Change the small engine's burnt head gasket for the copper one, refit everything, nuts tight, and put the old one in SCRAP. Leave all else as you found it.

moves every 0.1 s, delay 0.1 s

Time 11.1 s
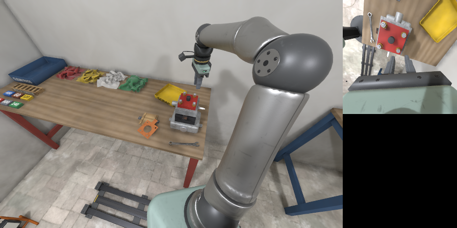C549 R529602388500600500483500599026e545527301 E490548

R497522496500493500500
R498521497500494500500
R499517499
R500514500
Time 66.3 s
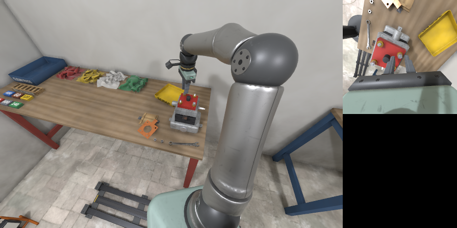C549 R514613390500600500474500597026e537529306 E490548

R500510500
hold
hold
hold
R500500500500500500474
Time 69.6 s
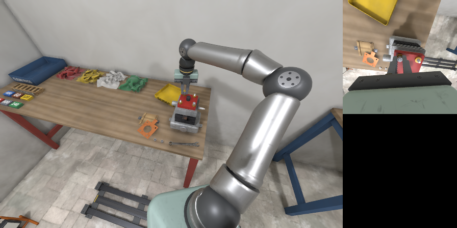C549 R514615390501600500600499500022e572553322 E490548

hold
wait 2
R500500500500515501500
R500500500500532500500
R500500499500544500500
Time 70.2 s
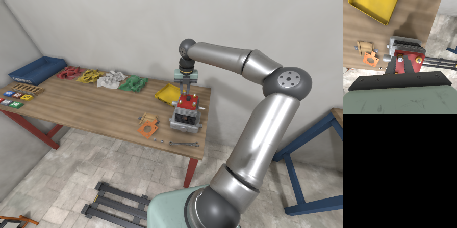C549 R514615390500600500599500483021e570550320 E490548

R500500500500551500500e487485492
R500500500500554500500
R500500500500555500500
R500500499500555500500
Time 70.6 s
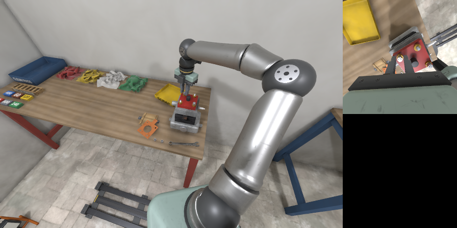C549 R514615390500600500558500418021e563543316 E490548

R500500500500555500500e484487493
R500500500500555500500
R500500500500555500500
R500499500500555500500
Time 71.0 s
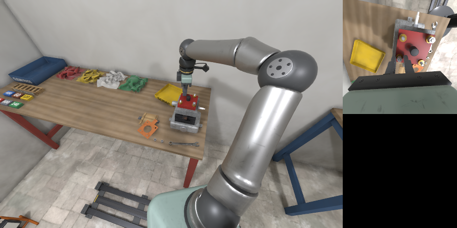C549 R514616390500600500487500401021e558538313 E490548

R500500501500555500500e485492495
R500500500500555500500
R500500500500555500500
R500500500500555500500
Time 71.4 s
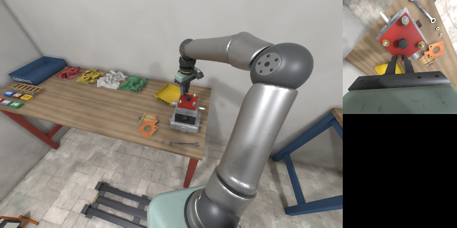C549 R514615390500600500411500454021e548533310 E490548

R501500500500555500500e487495497
R501500500500555500500
R500500500500555500500
R499500500500554500500
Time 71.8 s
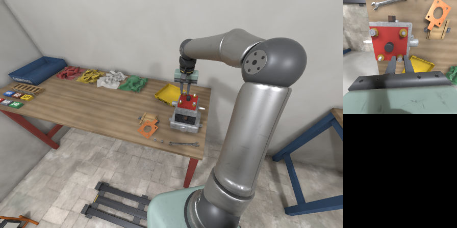C549 R514616390500600500403500526021e543531309 E490548

R500500500500554500500e490498498
R500500500499555500500
R501500500500555500500
R500500500500555500500
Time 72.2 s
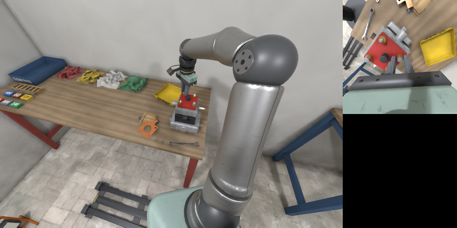C549 R514615390500600499455500590021e538530308 E490548

R500500499500554500500
R500500500500547500500
R500500500500537500479e497499500
R500500500500521500500
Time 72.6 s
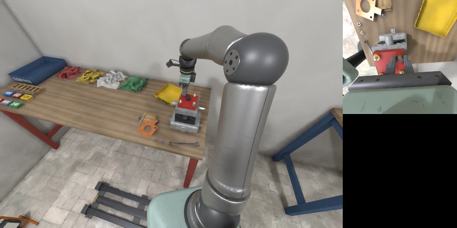C549 R514615390500600500533500594021e533528306 E490548

hold
hold
R500500500500497500500
R500500500500485500500
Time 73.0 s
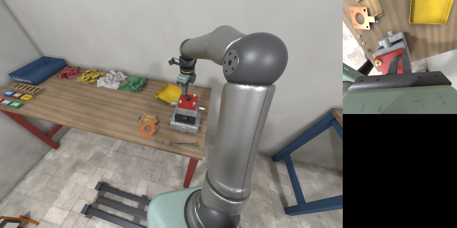C549 R514615390500600500550500587012e533528306 E490548

R500500500500470500500
R500500500500457500500
R500500500500448500500
R500500500500445500500e512503503
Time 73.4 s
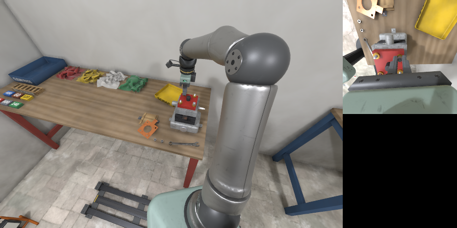C549 R514615390500600500500500600012e536529307 E490548

R500500499500445500500
R500500499500445500500
R500500499500445500500
R500500499500445500500e514504504
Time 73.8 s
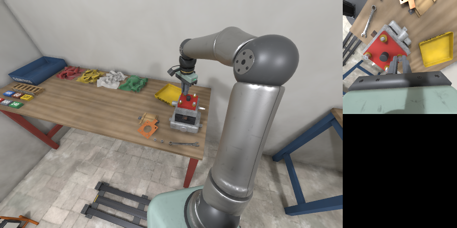C549 R514615390500600500424500565012e541530308 E490548

R500500499499445500500
R500500499499445500500
R500500499500445500500
R500500499500445500500e517507505
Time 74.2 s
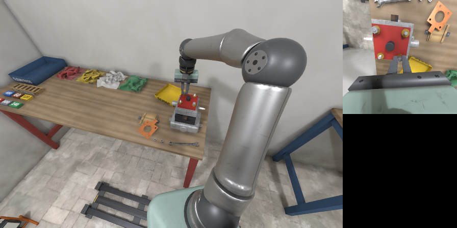C549 R514615390500600500401500486012e547532309 E490548

R500500499500445500500
R500500499499445500500
R500500499499445500500
R500500499500445501500e519512507
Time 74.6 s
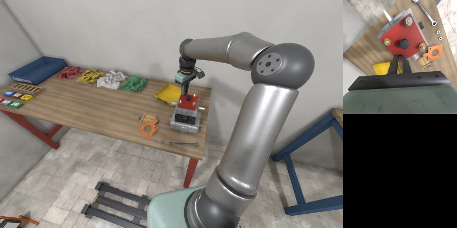C549 R514615390500600500436500423012e552535311 E490548

R500500499500445501500
R500500499500445500500
R500500499500445500500e519514510
R500500499500445500500
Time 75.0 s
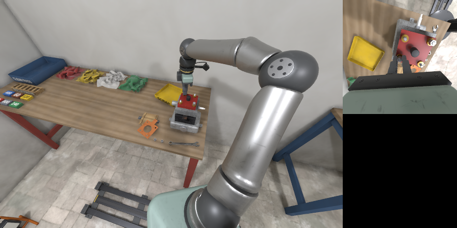C549 R514615390500600500526500404012e563541315 E490548

R500500500500445500500
R500500500500445500500e517519510
R500500500500446500500
R500500500499453501500
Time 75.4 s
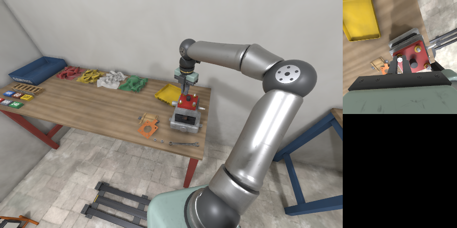C549 R514615390500600500590500456012e570549319 E490548

R500500500499463501510
R500500500500480500509
R500501499500494500500
R499501499500499500500
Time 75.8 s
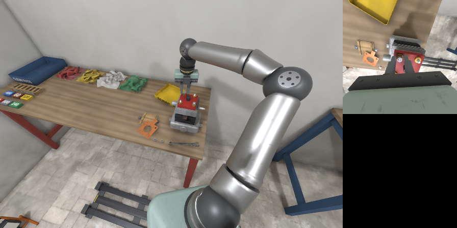C549 R514615390500600500600500499021e572552321 E490548

R500500500
hold
hold
hold
R500500500500515500500e498497498
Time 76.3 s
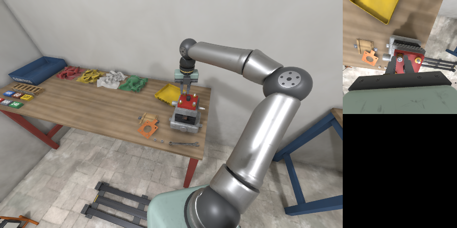C549 R514615390500600500600500500021e572552321 E490548

R500500500500532500500
R499500500500544500500
R500500500500551500500e486483491
R500500500500554500500
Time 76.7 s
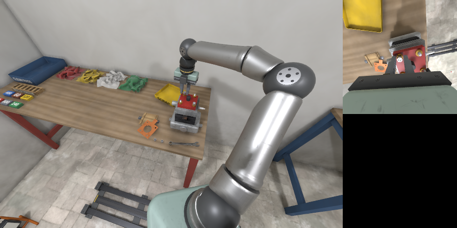C549 R514615390500600500581500441021e568546318 E490548

R500500500500555500500
R500499500500555499500e483485492
R500499500500555500500
R500500500500555500500
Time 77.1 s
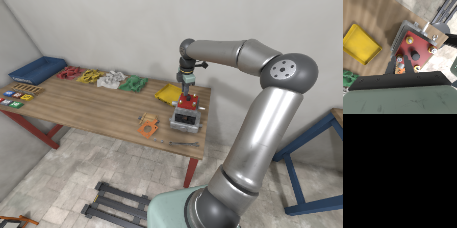C549 R514615390500600500509500400021e560539314 E490548

R500500500500555500500
R500500501500555500500e484490494
R500500500500555500500
R500500500500555500500
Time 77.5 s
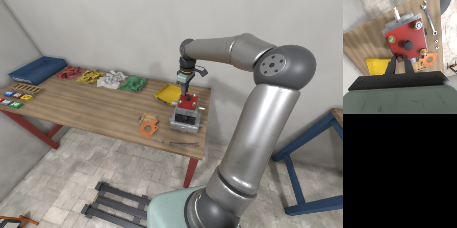C549 R514615390500600500439500421021e554535312 E490548

R500499500500555500500e485493496
R500500500500555500500
R500501500500555500500
R499500500500555500500
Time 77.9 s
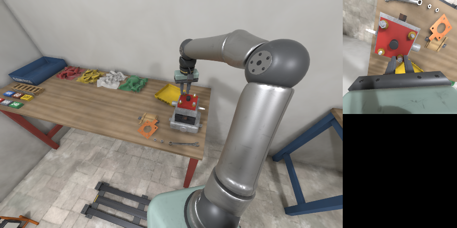C549 R514615390500600500400500505021e545531309 E490548

R500500500500555500500e489497497
R501499500500555500500
R501500500500555500500
R499500500500555500500
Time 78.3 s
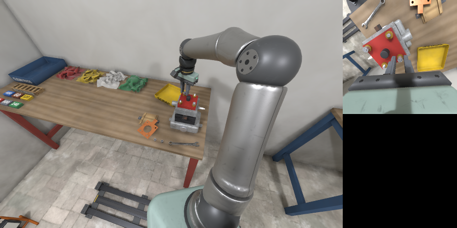C549 R514615390500600500438500578021e539530308 E490548

R500500500500555500500
R500500500500555500500e492498498
R500500500500554500500
R501500500500547500500
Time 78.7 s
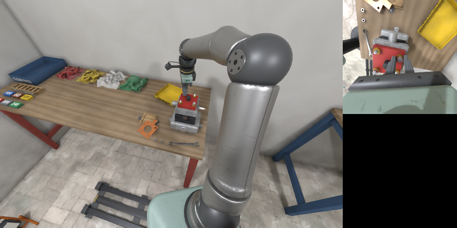C549 R514615390500600500507500600021e535529307 E490548

R500500500500537500479
R500500500500521500500
hold
hold
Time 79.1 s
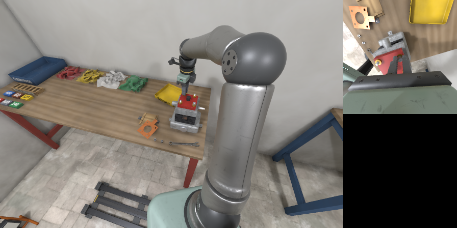C549 R514615390500600500550500586013e532528306 E490548

R500500500500497500500
R500500500500484500500
R500500500500470500500
R500500500500457500500
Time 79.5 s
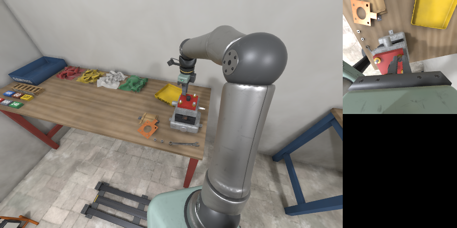C549 R514615390500600500528500596012e533529307 E490548

R500500500500449500500e512502502
R500500500500446500500
R500500500500445500500
R500500500500445500500
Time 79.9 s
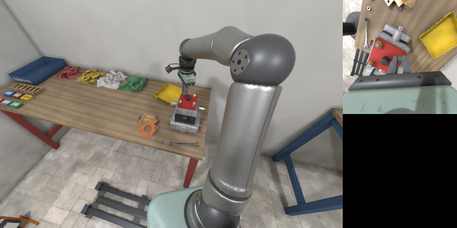C549 R514615390500600500459500591012e537529307 E490548

R500500499500445500500e514503503
R500500499500445500500
R500500499500445500500
R500500499500445500500
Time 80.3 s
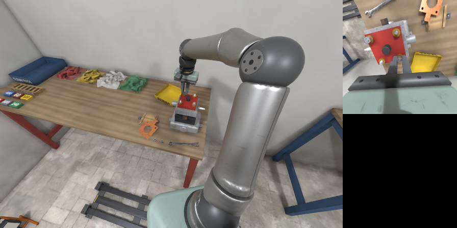C549 R514615390500600501404500529012e543531308 E490548

R500500499499444500500e515507505
R500500499499445500500
R500500499500445500500
R500500499500445500500e518508506
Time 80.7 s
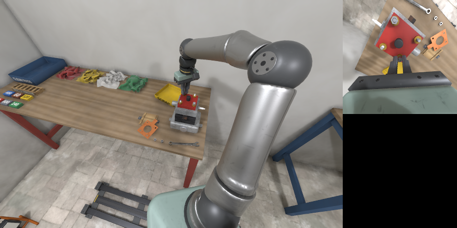C549 R514615390500600500415500447012e549533310 E490548

R500500499500445500500
R500500499500445500500
R500500499500445500500e518513508
R500500500500445500500
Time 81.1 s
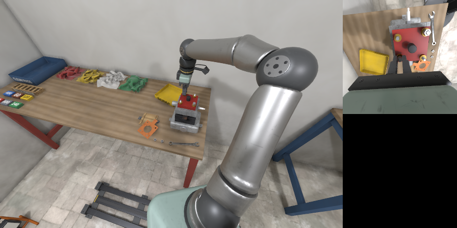C549 R514615390500600500495500400012e558538313 E490548

R500499500500445500500
R500499500500445500500e518515509
R500499500500445500500
R500499500500445500500
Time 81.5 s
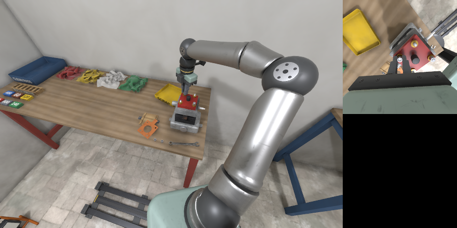C549 R514615390500600500564500423012e564543316 E490548

R500499500500446500500e516518509
R500499500500453500500
R500499500500463500510
R500499500501479500509
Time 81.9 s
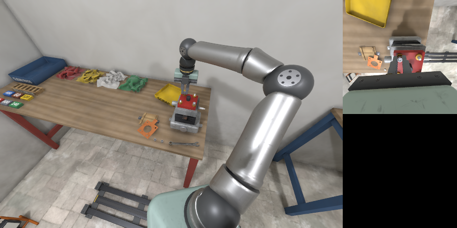C549 R514615390500600500599500488013e571550320 E490548

hold
hold
R500501500
hold
hold
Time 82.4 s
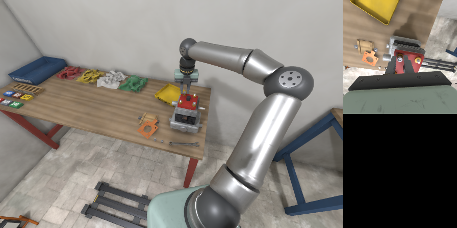C549 R514615390500600501600500500021e572552321 E490548

R500500500499515500500
R500500500499532500500e493491496
R499500500500544500500
R500500500500551500500
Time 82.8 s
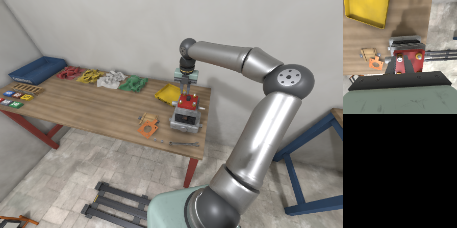C549 R514615390500600500591500458021e569548319 E490548

R500500499500554500500e485484490
R500500500500555500500
R500500500500555500500
R499499500500555500500e483485492
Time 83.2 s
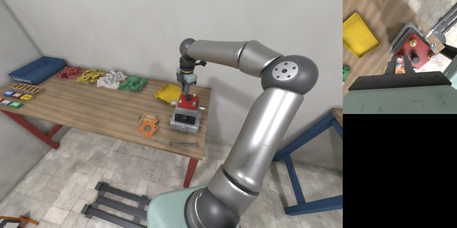C549 R514615390500600500539500408021e563542316 E490548

R500499500500555500500
R500500500500555500500
R500500500500555500500e484491494
R501500500500555500500
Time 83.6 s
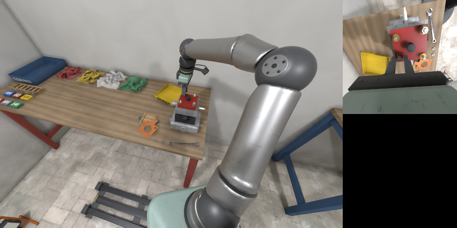C549 R514615390500600500447500415021e554535312 E490548

R501500500499555500500
R499499500499555500500
R500500500500555500500e486494496
R500500500500555500500
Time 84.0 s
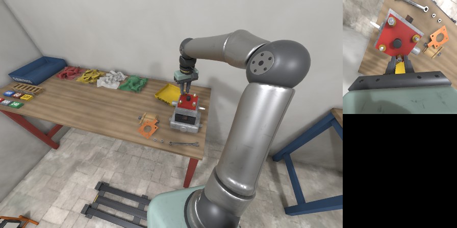C549 R514615390500600500404499473021e548533310 E490548

R500500500500555500500
R500500500500555500500
R500500500500555500500e489497498
R500500500499555500500
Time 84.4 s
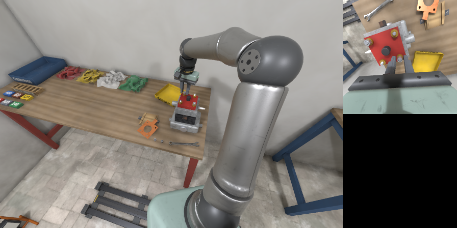C549 R514615390500600500416500555021e541530308 E490548

R500500500499555500500
R500499500500555499500
R500500500500555499500
R500500500500553500500e493498499
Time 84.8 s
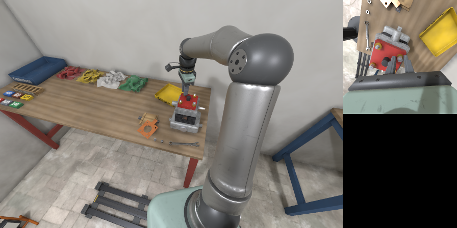C549 R514615390500600500487500599021e536529307 E490548

R500500500500546500500
R501500500500537500479
R499500500500521500500
R500500500500507500500
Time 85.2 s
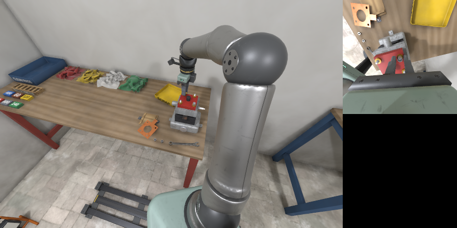C549 R514615390500600500548501588021e533529307 E490548

hold
hold
hold
hold
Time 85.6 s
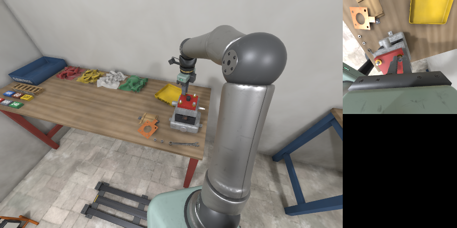C549 R514615390500600500550501586013e533528306 E490548

hold
R500500499500497500500
R500500499500485500500
R500500499500471500500
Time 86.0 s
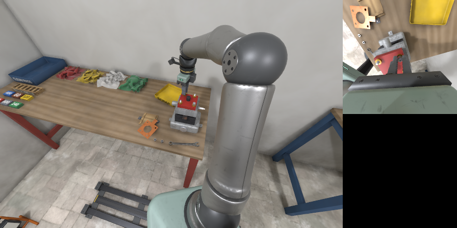C549 R514615390500600500541500591012e533528306 E490548

R500500500500458500500
R500500499500449500500e511503503
R500500499500446500500
R500500499500446500500
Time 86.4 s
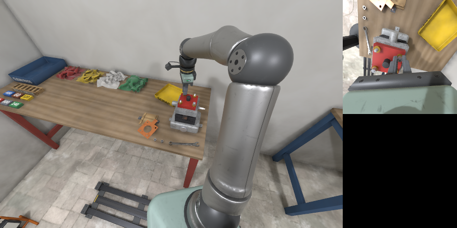C549 R514615390500600500470500595012e537529307 E490548

R500499499500446500500
R500499499499446500500e513504504
R500499499499446500500
R500499499500446501500
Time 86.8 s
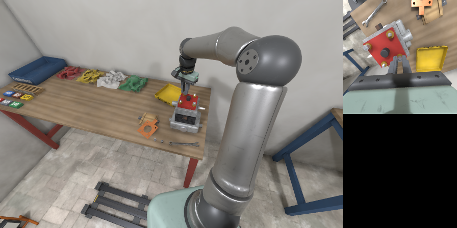C549 R514615390500600500409500542012e542530308 E490548

R500499499500446500500
R500499499500446500500e515506505
R500499499500446500500
R500499499500446500500
